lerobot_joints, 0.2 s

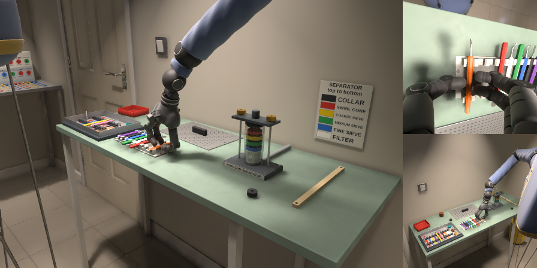R joints 68 72 -111 119 -35 -20 69, 524 -373 870, 19 26 -95, 57 76 32, 14, tips 0 -19 158, 15 18 160, -15 18 160. Torso joints 932. Base. Camera -482 -652 1267, 94 12 -32, 13 -99 0
{"j1.pos": 67.8, "j2.pos": 72.1, "j3.pos": -111.4, "j4.pos": 118.8, "j5.pos": -35.0, "j6.pos": -19.7, "j7.pos": 69.1, "grip.pos": 9, "thumb_x.pos": 0.0, "thumb_y.pos": -18.5, "thumb_z.pos": 158.1, "index_x.pos": 15.2, "index_y.pos": 18.2, "index_z.pos": 159.6, "middle_x.pos": -15.2, "middle_y.pos": 17.9, "middle_z.pos": 159.6, "t1.pos": 932.0, "forward.pos": 0.0, "left.pos": 0.0, "turn_left.pos": 0.0}

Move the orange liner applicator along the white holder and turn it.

{"j1.pos": 66.8, "j2.pos": 73.4, "j3.pos": -111.3, "j4.pos": 118.7, "j5.pos": -31.5, "j6.pos": -18.3, "j7.pos": 66.6, "grip.pos": 3, "thumb_x.pos": 0.0, "thumb_y.pos": -13.1, "thumb_z.pos": 158.1, "index_x.pos": 15.2, "index_y.pos": 14.3, "index_z.pos": 159.6, "middle_x.pos": -15.2, "middle_y.pos": 13.9, "middle_z.pos": 159.6, "t1.pos": 932.0, "forward.pos": 0.0, "left.pos": -0.1, "turn_left.pos": 0.0}
